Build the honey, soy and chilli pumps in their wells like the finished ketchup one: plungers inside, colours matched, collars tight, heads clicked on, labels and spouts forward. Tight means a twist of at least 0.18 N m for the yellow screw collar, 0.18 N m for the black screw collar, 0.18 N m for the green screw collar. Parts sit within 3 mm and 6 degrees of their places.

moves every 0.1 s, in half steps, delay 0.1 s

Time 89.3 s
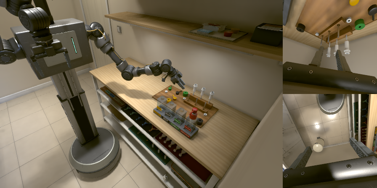C538 R398579400500600500575500566110e338483386 L578656475567573489523493597036e472641507

L611488566492458475500
L599488557492464477500
L582490547492470481500
L550494529495482488500
hold
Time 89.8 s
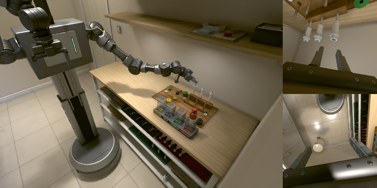C538 R398579400500600500575500566110e338483386 L604654490580559509490499599036e486628507

L502498500500498498500
hold
hold
L498518498
L498536498
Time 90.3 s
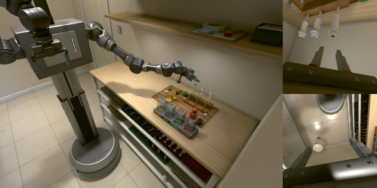C538 R398579400500600500575500566110e338483386 L606653491581557512486500599036e488626505

L498546498
L498542498
L498534498
L498524498
L500512500
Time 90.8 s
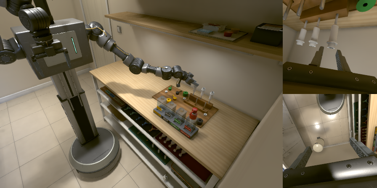C538 R398579400500600500575500566110e338483386 L606663491581557512486500599036e487626504

hold
hold
hold
L498498500500500500478
hold
hold
